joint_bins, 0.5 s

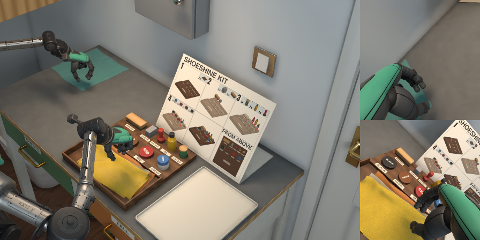R joints 53 64 -50 122 50 -69 41, 498 -203 111, 0 0 -100, 98 22 0, 25, tips 15 27 124, 24 67 126, 6 67 125, -10 40 66, -21 39 59. L joints 82 45 -79 69 70 -51 18, 677 277 82, -1 0 -100, -99 16 1, 26, tips 14 -27 125, 24 -67 125, 7 -68 125, -10 -41 66, -21 -39 60. Torso joints 241. Base. Camera -87 -1133 1172, 52 56 -65, 74 -68 1

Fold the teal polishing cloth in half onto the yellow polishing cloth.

128 128 128 128 128 128 128 67 128 128 128 128 128 128 128 128 128 128 128 128 128 128 128 115 101 140 53 157 147 63 69 128 128 128 128 128 128 128 128 128 128 128 128 128 128 128 128 128 128 128
